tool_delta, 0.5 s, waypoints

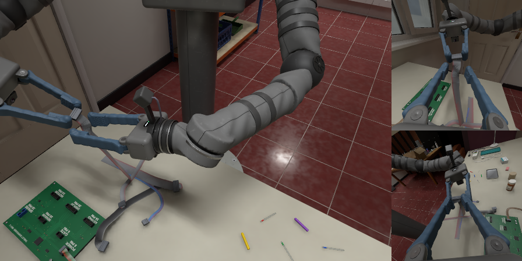R -252 345 392, 91 39 -15, -22 16 -96, 23. L -225 380 385, -96 13 27, 28 14 95, 44. Camera 593, -1 71 70, 100 1 0

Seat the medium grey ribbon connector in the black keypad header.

R505484481505486447477 L496502441500500500501
